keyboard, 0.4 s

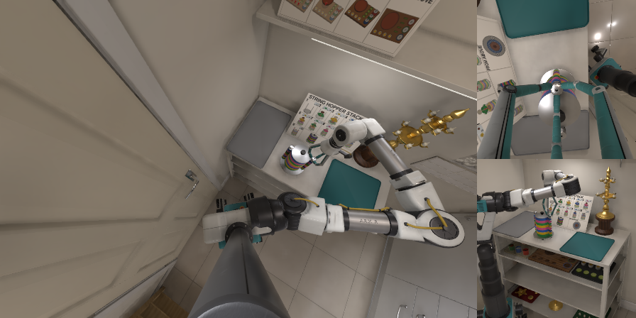R 412 825 293, 0 100 0, -93 0 -37, 21, tips 0 -17 198, 15 8 199, -14 9 199. Base. Camera 1024, -1 94 33, 100 1 0

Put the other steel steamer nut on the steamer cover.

> s1 e47 x15 index -1 0 -1
